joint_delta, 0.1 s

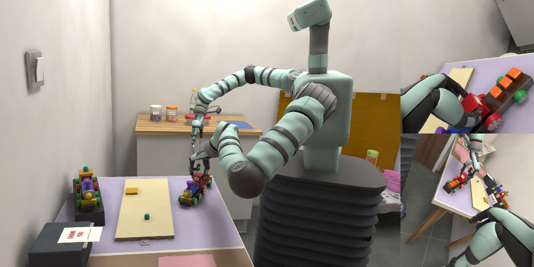R joints 85 62 -92 96 133 -46 -39, 489 -142 113, 0 -2 -100, 11 99 -2, 61, tips 13 -11 103, 13 89 104, 6 36 62. L joints 34 53 -49 133 53 -102 98, 398 159 69, 0 0 -100, -99 11 0, 16, tips 13 -19 105, 13 -57 105, 5 -37 54. Torso joints 260. Base. Camera 145 1145 517, 24 -93 -27, -96 -26 5

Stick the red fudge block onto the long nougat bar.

R500500500500500500500499t500500500i500499500m500501499 L498495496492490508495485t500492499i501508498m500500500 B500500500
